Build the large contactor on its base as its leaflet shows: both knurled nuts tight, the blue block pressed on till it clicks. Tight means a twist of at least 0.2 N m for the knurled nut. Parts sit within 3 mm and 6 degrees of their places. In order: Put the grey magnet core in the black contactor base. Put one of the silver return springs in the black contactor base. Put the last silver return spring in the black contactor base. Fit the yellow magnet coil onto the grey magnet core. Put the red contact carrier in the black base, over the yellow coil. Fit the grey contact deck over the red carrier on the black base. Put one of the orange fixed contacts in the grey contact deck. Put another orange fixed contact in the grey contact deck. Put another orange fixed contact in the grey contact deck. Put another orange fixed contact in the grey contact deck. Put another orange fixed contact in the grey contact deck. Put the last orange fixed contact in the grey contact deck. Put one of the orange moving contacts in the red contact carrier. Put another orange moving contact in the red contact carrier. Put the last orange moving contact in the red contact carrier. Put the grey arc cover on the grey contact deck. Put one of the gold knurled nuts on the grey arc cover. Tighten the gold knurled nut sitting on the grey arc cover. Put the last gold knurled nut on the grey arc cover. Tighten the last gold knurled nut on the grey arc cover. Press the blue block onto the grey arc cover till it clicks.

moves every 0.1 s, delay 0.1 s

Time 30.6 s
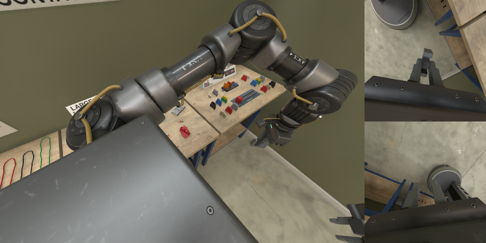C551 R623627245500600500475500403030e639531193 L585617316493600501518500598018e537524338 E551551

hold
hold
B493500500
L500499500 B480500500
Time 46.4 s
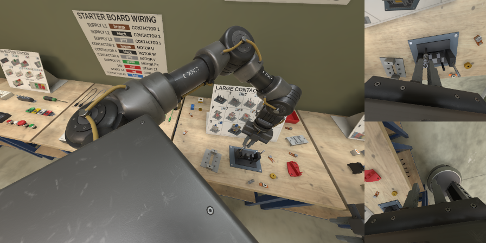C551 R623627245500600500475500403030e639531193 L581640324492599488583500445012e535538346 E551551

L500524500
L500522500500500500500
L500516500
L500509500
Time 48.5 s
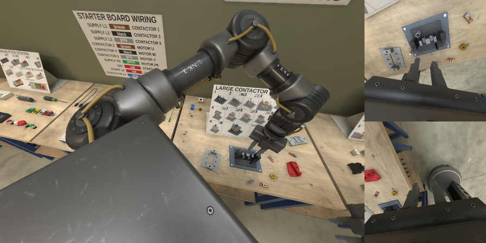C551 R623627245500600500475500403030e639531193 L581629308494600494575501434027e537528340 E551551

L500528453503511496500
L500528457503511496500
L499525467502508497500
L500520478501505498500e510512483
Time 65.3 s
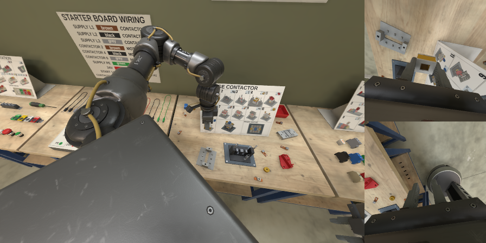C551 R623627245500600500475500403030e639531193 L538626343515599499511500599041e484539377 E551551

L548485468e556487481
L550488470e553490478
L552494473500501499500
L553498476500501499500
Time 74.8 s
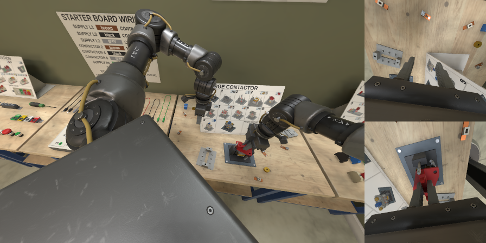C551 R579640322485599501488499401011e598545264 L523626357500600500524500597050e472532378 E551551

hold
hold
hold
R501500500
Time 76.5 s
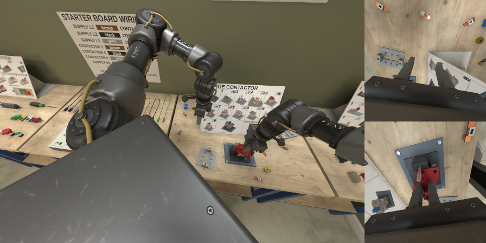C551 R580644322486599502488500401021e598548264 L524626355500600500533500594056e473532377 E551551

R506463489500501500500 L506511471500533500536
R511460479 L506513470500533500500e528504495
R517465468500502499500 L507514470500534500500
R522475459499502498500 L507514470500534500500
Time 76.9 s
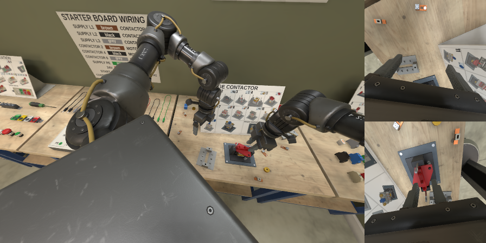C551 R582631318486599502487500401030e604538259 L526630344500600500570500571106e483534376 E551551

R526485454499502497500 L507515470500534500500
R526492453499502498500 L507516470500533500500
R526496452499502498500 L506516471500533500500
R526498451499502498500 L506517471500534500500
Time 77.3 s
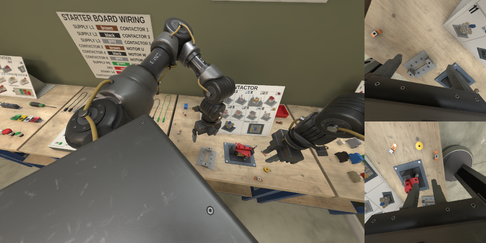C551 R593623298490599502484501401030e620529241 L530637330500600500597500524106e499540372 E551551

R526500451499502497500 L506517471500533500500e533515485
R526501452499502497500 L506518472500532500500e532516484
R526500452499502497500 L505517477500526500500e525516487
R526499452499502498500 L503515484500518500500e518514490
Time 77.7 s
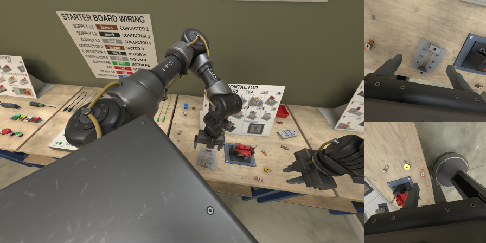C551 R603623281494600502481501402030e628527228 L532643320500600500598500483106e509544368 E551551

R526501452498502498500 L501510492500509499500
R526502452499502498500
R525502452499502497500 L500500500
R524503455499502497500
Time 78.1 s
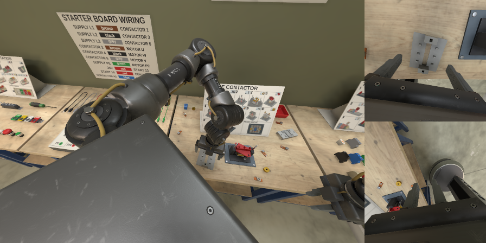C551 R614624261497600501478500402030e635527209 L533648316500600500594500466106e514549365 E551551

R519506465499502498500
R513508475
R506505488
R502502496
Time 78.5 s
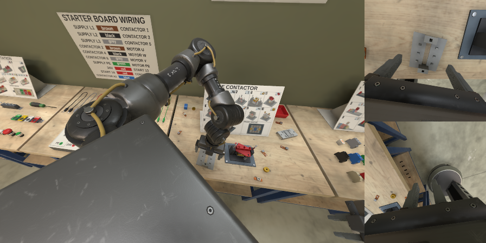C551 R622626246500600501476500403030e639529195 L533648316500600500594500466106e514549366 E551551

hold
hold
hold
L502508500
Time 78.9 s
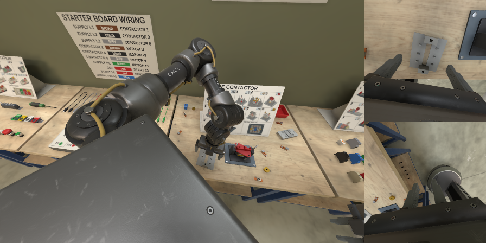C551 R623627245500600500476500403030e639529193 L533648316500600500594500467106e514549365 E551551

L503517501
L502524502500500501500
L500525501
L500521500
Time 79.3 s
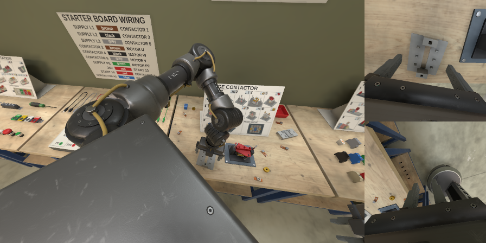C551 R623627245500600500476500403030e639529193 L534654316500600500594500467106e514554365 E551551

L500515499
L500508500
hold
hold
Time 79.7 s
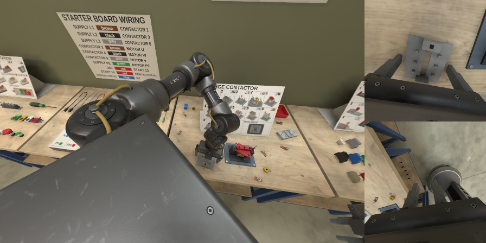C551 R623627245500600500476500403030e639529193 L534661316499600500594501467106e514560364 E551551

hold
L500499500500500500478
hold
hold
hold
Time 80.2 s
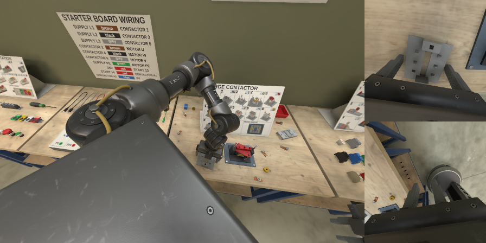C551 R623627245500600500476500403030e639529193 L534661316499600500594501467091e514560364 E551551

hold
hold
L500493499
L500480499500500500504
L500466500500499500500e502468502
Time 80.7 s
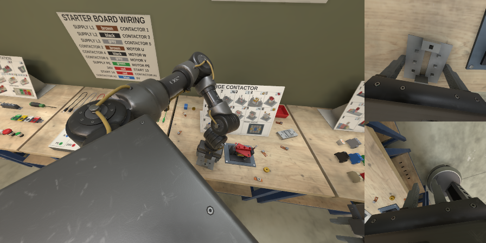C551 R623627245500600500476500403030e639529193 L534659316499600500594501467084e514558365 E551551

Re498495503 L501466501500498500500
L500481500
hold
hold
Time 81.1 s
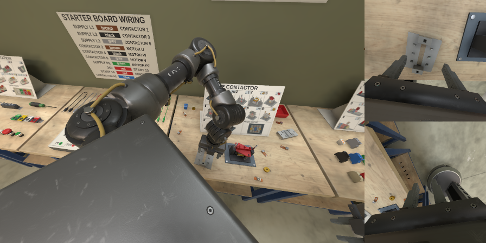C551 R623626245500600500476500403030e639527194 L534648316500600500595500468085e514549365 E551551

L497494501500500500521
L494489501500501500500
L492496501
L492507501500501500500
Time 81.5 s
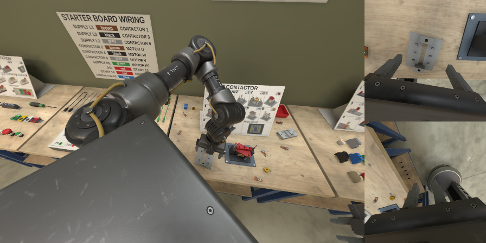C551 R623626245500600500476500403030e638527194 L533646316500600500595500468106e513547365 E551551

L494509501
hold
hold
hold
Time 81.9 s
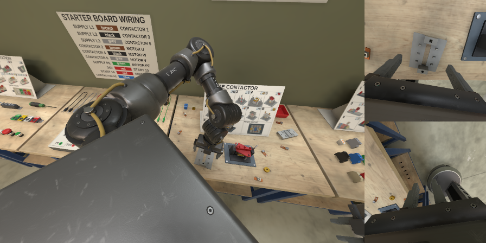C551 R623626245500600500476500403030e638527193 L531648317500600500594500467106e512549366 E551551

hold
hold
L501509501500501499500
L502518501
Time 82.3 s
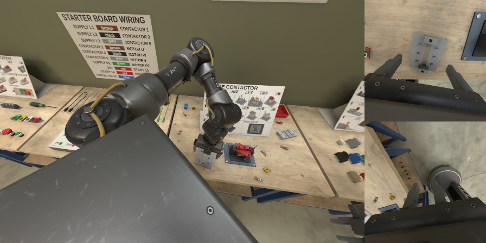C551 R623626245500600500476500403030e639527194 L531648317500600500594500467106e512549366 E551551

L502524500
L501524500
L500520500
L500514500
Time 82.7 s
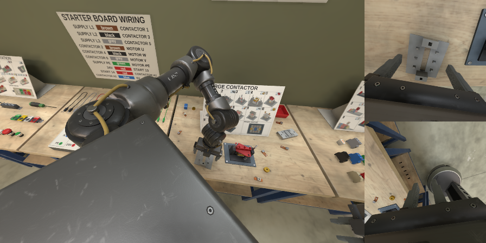C551 R623626245500600500476500403030e638527194 L531656317500600500594500466106e512557366 E551551

L500507500
hold
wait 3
L500501500
L500502500
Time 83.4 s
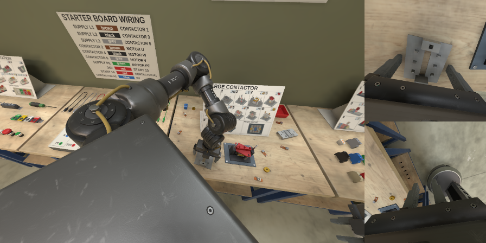C551 R623626245500600500476500403030e638527194 L531660317500600500594500466106e512560366 E551551

hold
hold
hold
L499500499500500500478
hold
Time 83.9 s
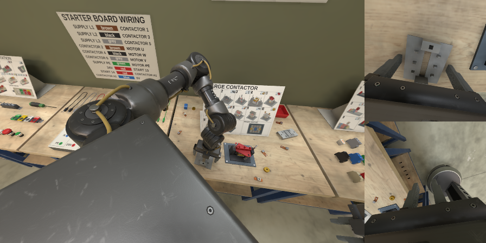C551 R623626245500600500476500403030e638527194 L531661317500600500594500466106e512561366 E551551

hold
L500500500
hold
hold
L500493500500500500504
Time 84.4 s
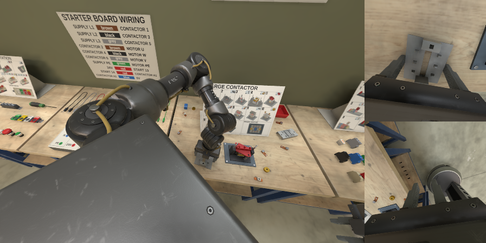C551 R623626245500600500476500403030e639527194 L531661317500600500594500466091e512561366 E551551

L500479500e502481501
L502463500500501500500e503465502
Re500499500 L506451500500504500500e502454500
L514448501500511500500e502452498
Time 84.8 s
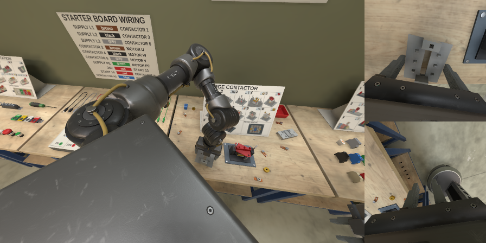C551 R623627245500600500476500403030e639528194 L532651317501600500594499465092e512554366 E551551

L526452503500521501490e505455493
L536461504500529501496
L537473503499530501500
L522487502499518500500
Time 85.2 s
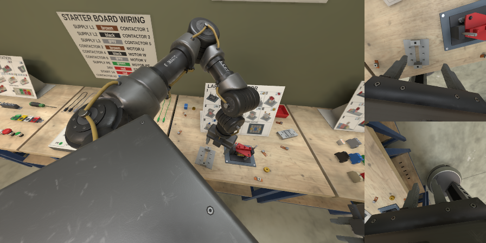C551 R623626245500600500476500403030e638527194 L545631318500600500575500434084e515534363 E551551

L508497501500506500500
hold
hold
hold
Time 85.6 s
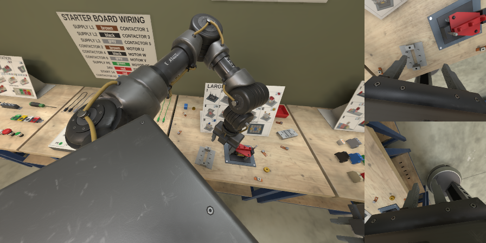C551 R623626245500600500476500403030e639527194 L547630318500600500571500430084e516533362 E551551

hold
L496499499500497500522
L491500499500493500500
L483510499500486500500
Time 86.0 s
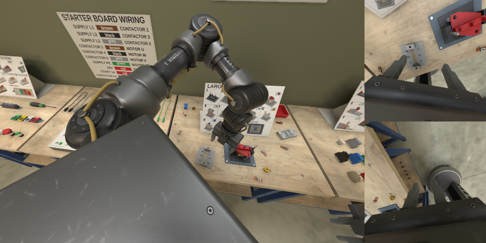C551 R623626245500600500476500403030e638527194 L546630318500600500573500432092e515533363 E551551

L476523498500480500500
L472533498500478500500
L474534498500479500500
L481529498500484500500
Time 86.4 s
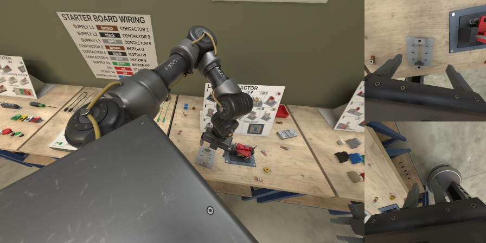C551 R623626245500600500476500403030e639527194 L536640317500600500589500454106e513541365 E551551

L488522498500490500500
L495512499
hold
hold
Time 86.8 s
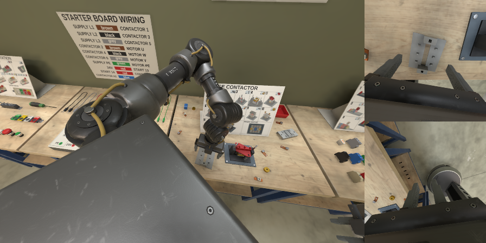C551 R623626245500600500476500403030e638527194 L532648317500600500594500466106e512550366 E551551

hold
hold
L501509500
L501518500501500500500e504513498
L501525500e504519497
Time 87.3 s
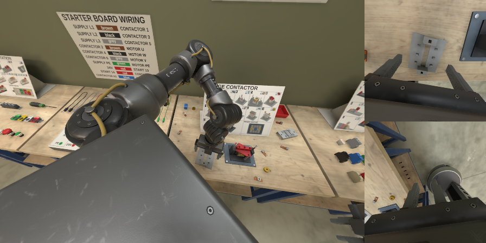C551 R623626245500600500476500403030e639527194 L532651317500600500594500466106e512553366 E551551

L501526500e503519497
L500522501e499518499
L500515501
L499508500
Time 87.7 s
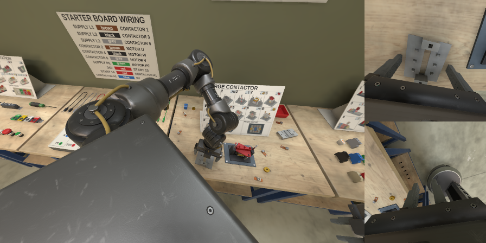C551 R623626245500600500476500403030e638527194 L532660317500600501594500465106e513558365 E551551

hold
hold
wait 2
L500500500500500500480
hold
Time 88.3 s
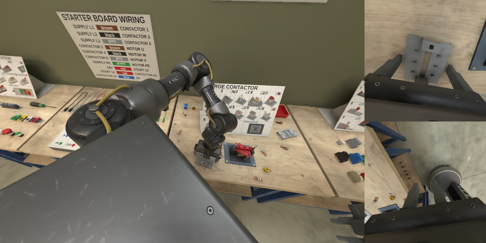C551 R623626245500600500476500403030e638527194 L532661317500600501594500466106e512560365 E551551

hold
hold
hold
hold
L500497500
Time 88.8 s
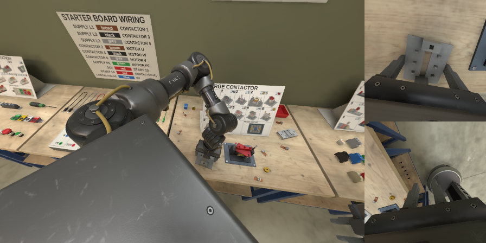C551 R623626245500600500476500403030e638527194 L532661317500600501594500466091e512561365 E551551

L500492500
L500489500
L500488500
L500490500
